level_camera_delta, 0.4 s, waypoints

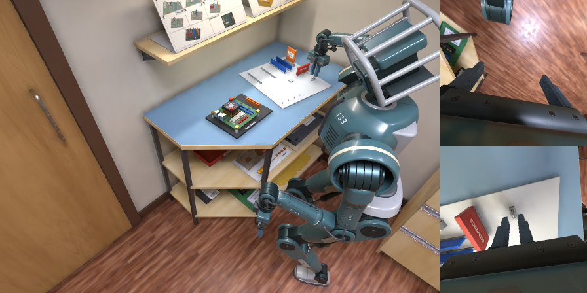R 511 846 1339, -1 100 0, 53 0 -85, 18. L 158 1027 541, 0 100 0, -31 0 -95, 110. Base. Camera 1697, -1 73 68, 100 2 0

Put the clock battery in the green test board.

R498519500500499499500 L500500500
